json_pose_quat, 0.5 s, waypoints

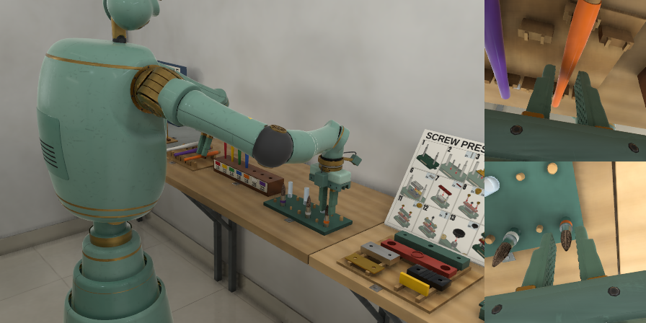R 452 -454 68, 0 0 -100, 1 -100 0, 22. L 487 232 46, -37 0 -93, 0 -100 0, 23. Base. Camera -523 -1304 647, 58 74 -33, 79 -62 1
{"right": {"position": [0.452, -0.454, 0.068], "rotation": [0.000, -1.000, -0.005, 0.001], "gripper": 0.022}, "left": {"position": [0.487, 0.232, 0.046], "rotation": [0.001, 0.982, 0.002, -0.190], "gripper": 0.023}, "base": [0.000, 0.000, 0.000]}

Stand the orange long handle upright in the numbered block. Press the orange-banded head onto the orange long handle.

{"right": {"position": [0.452, -0.455, 0.048], "rotation": [-0.001, -1.000, -0.005, 0.000]}, "left": {"position": [0.488, 0.231, 0.032], "rotation": [0.002, 0.982, 0.002, -0.189]}}
